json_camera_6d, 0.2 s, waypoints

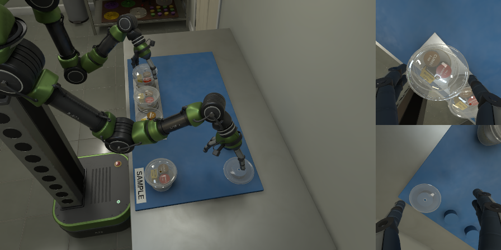R 134 117 983, -2 62 78, -83 -44 33, 126, tips 0 -75 145, 12 74 147, -12 74 146. L -208 -266 1308, -1 63 78, 77 50 -40, 116, tips 0 66 147, 12 -67 148, -12 -67 148. Base. Camera 985, 2 -62 -78
{"right": {"position": [0.134, 0.117, 0.983], "rotation": [-0.554, 0.644, -0.528, -0.833, -0.442, 0.334], "gripper": 0.126, "thumb": [0.000, -0.075, 0.145], "index": [0.012, 0.074, 0.147], "middle": [-0.012, 0.074, 0.146]}, "left": {"position": [-0.208, -0.266, 1.308], "rotation": [0.639, -0.595, 0.488, 0.769, 0.501, -0.396], "gripper": 0.116, "thumb": [0.000, 0.066, 0.147], "index": [0.012, -0.067, 0.148], "middle": [-0.012, -0.067, 0.148]}, "base": [0.000, 0.000, 0.000]}

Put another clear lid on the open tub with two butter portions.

{"right": {"position": [0.134, 0.117, 0.983], "rotation": [-0.554, 0.643, -0.529, -0.833, -0.442, 0.334], "gripper": 0.126, "thumb": [0.000, -0.075, 0.145], "index": [0.012, 0.074, 0.147], "middle": [-0.012, 0.074, 0.147]}, "left": {"position": [-0.215, -0.263, 1.319], "rotation": [0.642, -0.595, 0.483, 0.766, 0.510, -0.391], "gripper": 0.101, "thumb": [0.000, 0.057, 0.150], "index": [0.012, -0.059, 0.149], "middle": [-0.012, -0.059, 0.149]}, "base": [0.000, 0.000, 0.000]}
